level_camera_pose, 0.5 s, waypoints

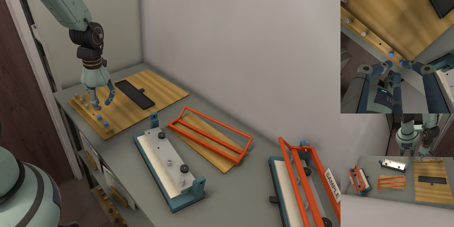R -240 499 669, 0 100 -1, 82 -1 -58, 26, tips 0 -21 146, 18 11 146, -18 10 146. Base. Camera 614, 2 63 78, 100 -3 0
R440625417500600499582499442026t500500500i500500500m500500500 B500500500

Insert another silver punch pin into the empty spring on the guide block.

R418636437500600500580500440026
